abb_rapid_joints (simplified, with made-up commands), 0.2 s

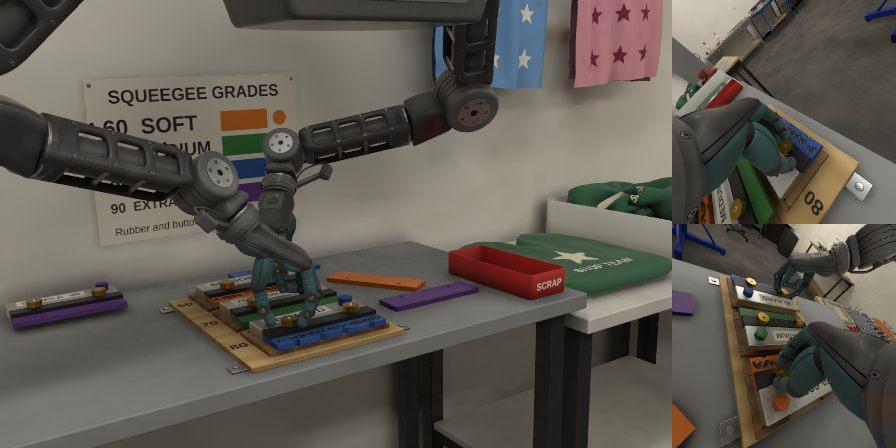R joints 25 30 -68 95 72 -72 -84, 282 -36 901, 0 0 -100, -69 72 0, 16, tips 15 32 124, 24 63 125, 6 63 125, -10 43 56. L joints 5 54 -81 125 42 -45 -53, 61 89 899, 1 1 -100, 46 89 1, 28, tips 15 -25 124, 24 -69 125, 6 -68 125, -10 -40 66. Torso joints 575. Base. Camera -773 578 1236, 80 -56 -21, -58 -82 -3
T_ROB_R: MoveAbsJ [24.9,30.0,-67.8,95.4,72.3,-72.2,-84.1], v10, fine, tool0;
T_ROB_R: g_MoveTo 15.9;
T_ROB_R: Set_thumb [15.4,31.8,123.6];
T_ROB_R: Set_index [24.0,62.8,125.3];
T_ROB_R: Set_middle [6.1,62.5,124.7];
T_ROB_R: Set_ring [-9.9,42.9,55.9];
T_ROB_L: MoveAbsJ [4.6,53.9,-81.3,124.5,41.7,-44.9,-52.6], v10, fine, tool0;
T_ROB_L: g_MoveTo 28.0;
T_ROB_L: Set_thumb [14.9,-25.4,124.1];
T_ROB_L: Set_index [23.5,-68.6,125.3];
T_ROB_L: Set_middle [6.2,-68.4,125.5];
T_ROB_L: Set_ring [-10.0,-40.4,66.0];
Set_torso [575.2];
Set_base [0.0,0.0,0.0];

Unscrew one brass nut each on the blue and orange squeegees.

T_ROB_R: MoveAbsJ [32.9,22.8,-75.1,87.8,74.9,-86.1,-104.7], v200, fine, tool0;
T_ROB_R: g_MoveTo 0.8;
T_ROB_R: Set_thumb [15.4,45.8,119.6];
T_ROB_R: Set_index [22.4,54.2,122.8];
T_ROB_R: Set_middle [6.0,56.0,121.4];
T_ROB_R: Set_ring [-9.8,43.0,55.7];
T_ROB_L: MoveAbsJ [16.5,46.1,-88.5,120.5,54.9,-61.8,-75.9], v300, fine, tool0;
T_ROB_L: g_MoveTo 21.8;
T_ROB_L: Set_thumb [14.8,-28.7,124.1];
T_ROB_L: Set_index [23.5,-69.6,125.3];
T_ROB_L: Set_middle [6.2,-63.4,125.5];
T_ROB_L: Set_ring [-10.0,-40.4,66.1];
